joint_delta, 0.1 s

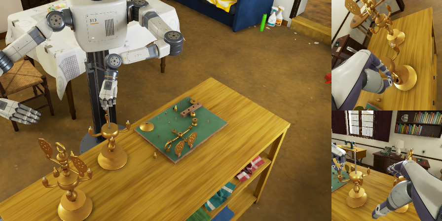R joints 31 63 -13 69 129 -77 -40, 550 -425 1179, 2 69 -72, 79 44 44, 96, tips 15 -12 123, 21 106 124, 4 106 125, -13 107 122, -28 104 102. L joints 85 14 -92 101 52 -68 63, 522 -97 1101, 0 0 -100, -86 51 0, 0, tips 15 -37 124, 17 -55 125, 6 -44 65, -10 -42 58, -22 -41 53. Torso joints 844. Base. Camera 1721 -324 2156, -68 31 -66, 38 93 4

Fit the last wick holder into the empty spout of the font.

R501500500499500500500500 L500500500500499501501500t502494498i501506498m500499499r500500500l500500500 B500500500
